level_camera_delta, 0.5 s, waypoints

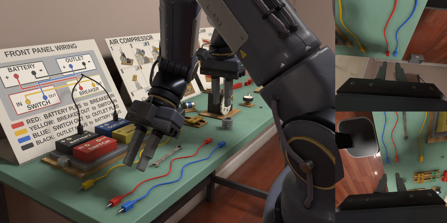R 148 247 869, 5 100 8, -79 -1 62, 24. L -63 296 595, -39 78 -50, 80 2 -60, 24. Base. Camera 374, 0 30 95, 100 0 0

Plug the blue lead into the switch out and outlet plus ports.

R518498494505498495500 L512501488489501506500 B500500500
